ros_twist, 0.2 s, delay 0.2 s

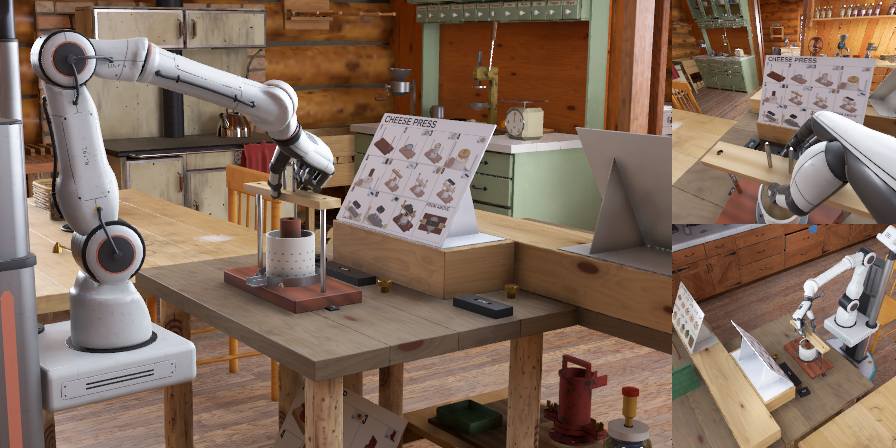R 537 95 235, 4 56 -82, 100 -7 1, 29, tips 21 32 176, 21 100 178, 9 64 89, -15 61 80, -31 59 72. Base. Camera -691 -1715 567, 59 79 -18, 80 -60 0

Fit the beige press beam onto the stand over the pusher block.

twist: {linear: {x: -0.001, y: -0.002, z: -0.026}, angular: {x: 0.00, y: 0.00, z: 0.00}}
gripper: {position: 0.013}
thumb: {thumb_x: 0.000, thumb_y: 0.000, thumb_z: 0.000}
index: {index_x: 0.000, index_y: 0.000, index_z: 0.000}
middle: {middle_x: 0.000, middle_y: 0.000, middle_z: 0.000}
ring: {ring_x: 0.000, ring_y: 0.000, ring_z: 0.000}
little: {little_x: 0.000, little_y: 0.000, little_z: 0.000}
cmd_vel: {linear: {x: 0.000, y: 0.000}, angular: {z: 0.00}}
